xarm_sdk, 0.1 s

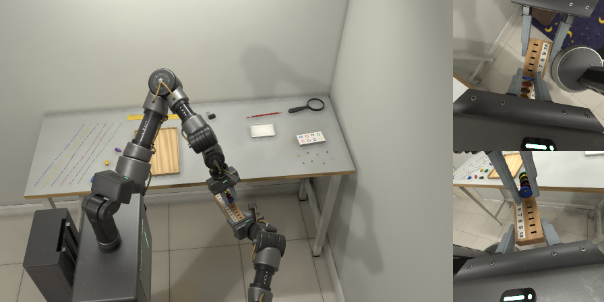R 440 225 114, -36 77 -53, 91 42 0, 50. L 426 277 150, 27 -26 -93, -90 -42 -14, 23. Camera 328 -728 1519, 6 67 -74, 100 -9 -1
right.set_servo_cartesian([440.3, 225.2, 113.6, -179.7, -57.8, 114.8])
right.set_gripper_position(384)
left.set_servo_cartesian([425.6, 276.9, 150.2, -171.3, -20.2, -67.9])
left.set_gripper_position(182)

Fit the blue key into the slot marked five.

right.set_servo_cartesian([440.2, 225.2, 114.3, -179.8, -58.1, 114.9])
right.set_gripper_position(306)
left.set_servo_cartesian([425.3, 276.4, 147.1, -171.3, -20.2, -67.9])
left.set_gripper_position(7)
